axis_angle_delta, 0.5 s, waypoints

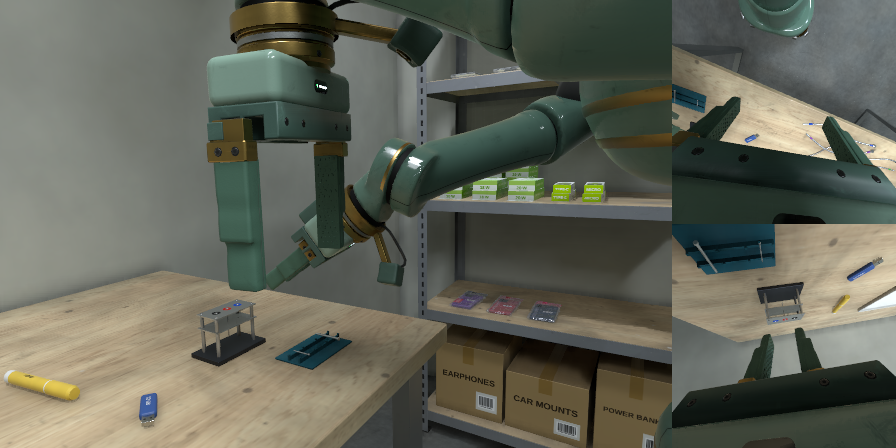R 496 -114 119, 80 1 -61, -2 100 0, 30. L 347 118 210, 0 0 -100, 0 100 0, 110. Camera 199 389 273, 39 -91 -15, -92 -39 -3

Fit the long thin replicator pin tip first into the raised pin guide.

done
